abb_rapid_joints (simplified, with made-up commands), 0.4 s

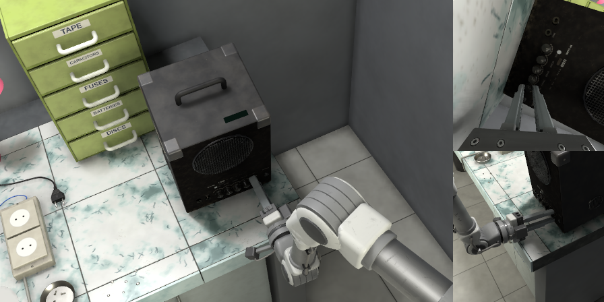R joints -21 78 -2 94 24 -77 71, 679 138 56, 100 -5 -8, 9 28 95, 17. Torso joints 309. Camera -41 369 1192, 59 -14 -79, -39 -91 -12
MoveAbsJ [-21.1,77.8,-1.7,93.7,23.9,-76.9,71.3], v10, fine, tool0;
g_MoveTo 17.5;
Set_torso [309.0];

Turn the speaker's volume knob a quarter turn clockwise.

MoveAbsJ [-12.9,78.2,8.0,93.7,18.1,-79.7,94.5], v100, fine, tool0;
g_MoveTo 0.4;
